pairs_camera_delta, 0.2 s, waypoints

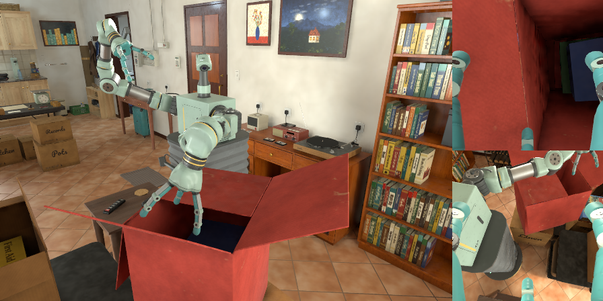R -395 -372 1306, 61 76 -23, -78 52 -33, 142, tips 0 -82 147, 71 41 147, -71 41 147. L -144 171 815, -37 89 25, -2 -28 96, 142, tips 0 82 147, 71 -41 147, -71 -41 146. Camera 1672, -1 -93 -35

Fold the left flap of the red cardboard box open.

R: position x=-1 y=+0 z=+0 rotation rx=-0.1 ry=+0.0 rz=+0.0 | L: position x=-25 y=-4 z=+42 rotation rx=+7.3 ry=+9.5 rz=+4.4 thumb thumb_x=+0 thumb_y=+0 thumb_z=+0 index index_x=+0 index_y=+0 index_z=+0 middle middle_x=+0 middle_y=+0 middle_z=+0
